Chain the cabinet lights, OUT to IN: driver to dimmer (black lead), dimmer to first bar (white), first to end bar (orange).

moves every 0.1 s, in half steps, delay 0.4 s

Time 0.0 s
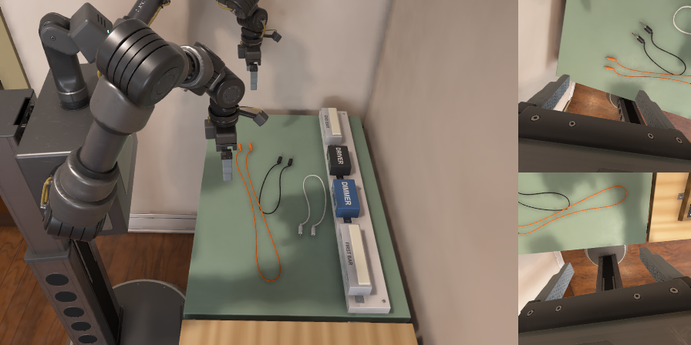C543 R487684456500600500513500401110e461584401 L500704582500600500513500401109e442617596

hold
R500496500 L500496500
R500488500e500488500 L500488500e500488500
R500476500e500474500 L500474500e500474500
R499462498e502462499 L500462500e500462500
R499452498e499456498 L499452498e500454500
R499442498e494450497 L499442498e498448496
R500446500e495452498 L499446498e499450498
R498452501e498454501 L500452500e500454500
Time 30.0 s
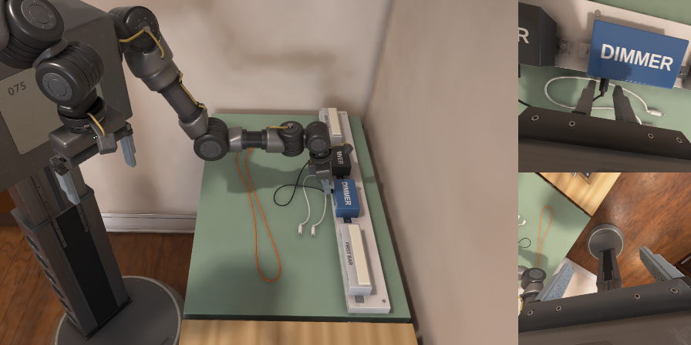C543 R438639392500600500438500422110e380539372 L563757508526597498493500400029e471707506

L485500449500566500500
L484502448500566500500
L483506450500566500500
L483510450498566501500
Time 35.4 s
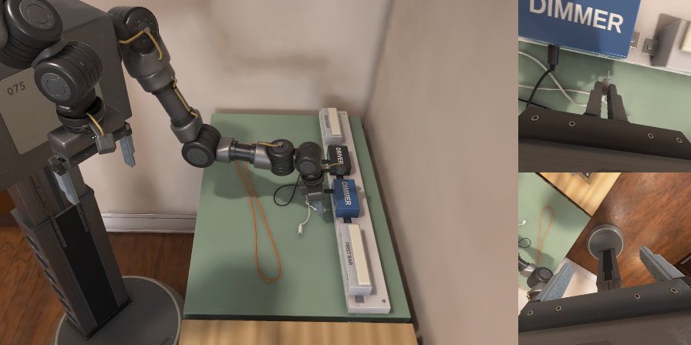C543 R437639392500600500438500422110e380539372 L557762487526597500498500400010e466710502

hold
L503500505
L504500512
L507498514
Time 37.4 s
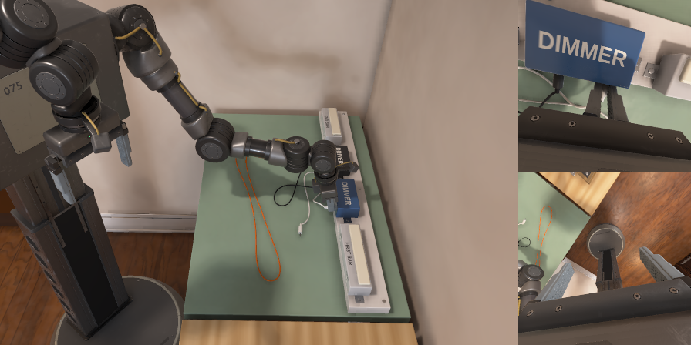C543 R436639392500600500438500422110e380539372 L565762490523597500500500400010e477704501

L496500500
L495500498
hold
hold
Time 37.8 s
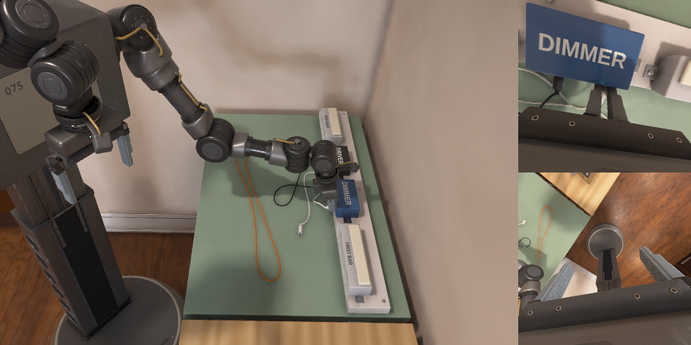C543 R436639392500600500438500422110e380539372 L566762490524597500500500400010e477704501

hold
L500498500500500500500
hold
hold
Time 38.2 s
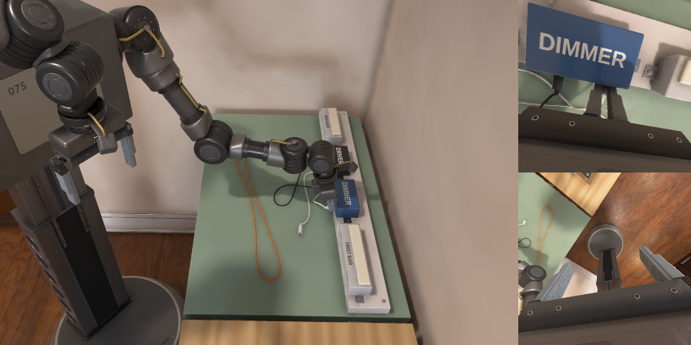C543 R438639392500600500438500422110e380539372 L566762490526596500500500400010e474706501

hold
L500500500
hold
hold
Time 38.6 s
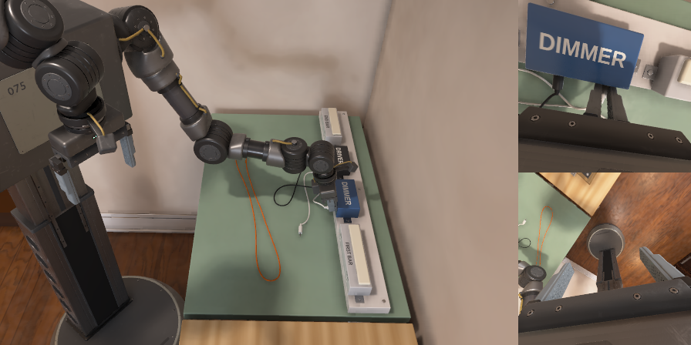C543 R437639392500600500438500422110e380539372 L566762490526596499500500400010e474706501

hold
L500500500500500500520
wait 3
L496494500500502500500
L486474499501510502500
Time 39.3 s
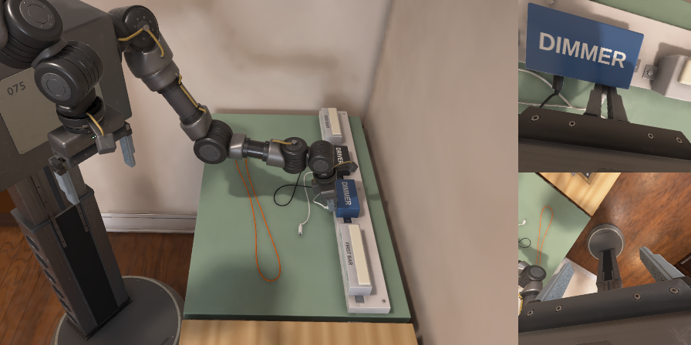C543 R437639392500600500438500422110e380539372 L566762490526596499500500400010e474706501

L474458493501522502500
L471462488500542500500
L468478483500558500500
L470492482500564500500
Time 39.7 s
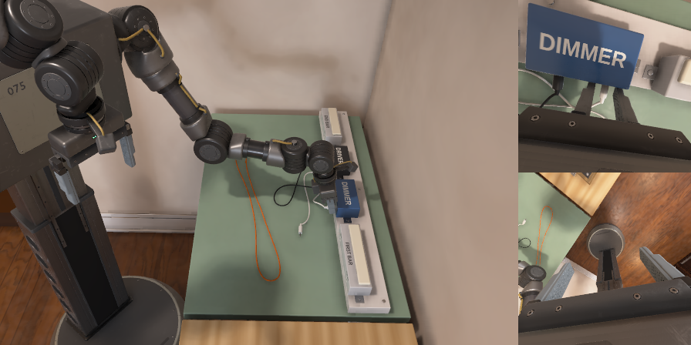C543 R437639392500600500438500422110e380539372 L566762490526596499499500400030e474706501

L469500480500564500500
L469506480500566500500
L469508480500566500500
L469508480500566500500
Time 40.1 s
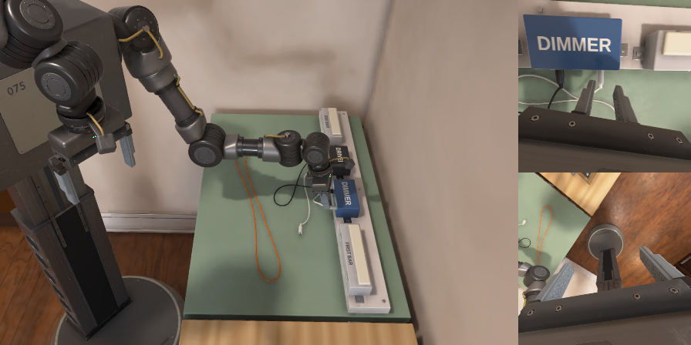C543 R437639392500600500438500422110e380539372 L560755488525597493474500403030e470708499

L468510478500566500500
L469512480500566500500
L469512480500566500500
L470512482500564500500
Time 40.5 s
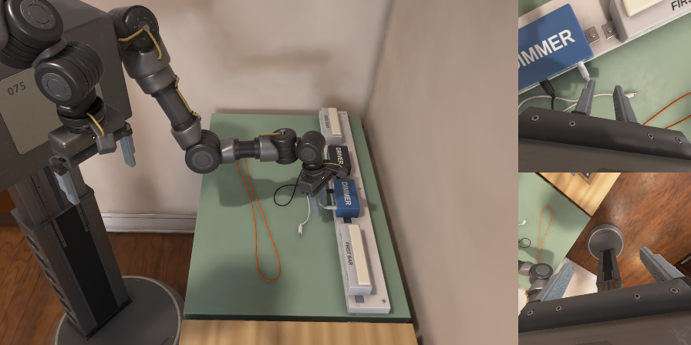C543 R437639392500600500438500422110e380539372 L555756484520597483435500424030e467709493

L471510484501562502500
L473510487501556502500
L477508487500550500500
L480506488498540501500
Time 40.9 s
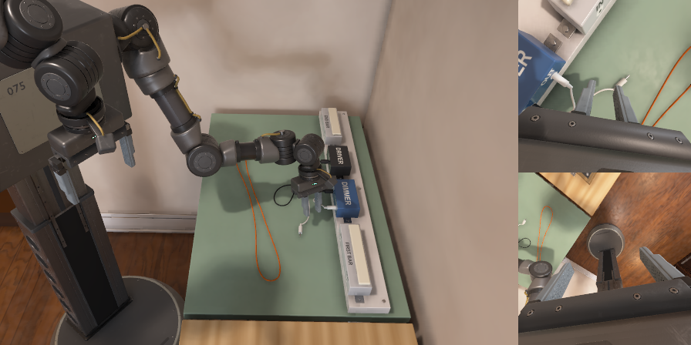C543 R437639392500600500438500422110e380539372 L548758480511596476408501461030e468707488

L484506491498530501500
L488504495500516500500
hold
hold
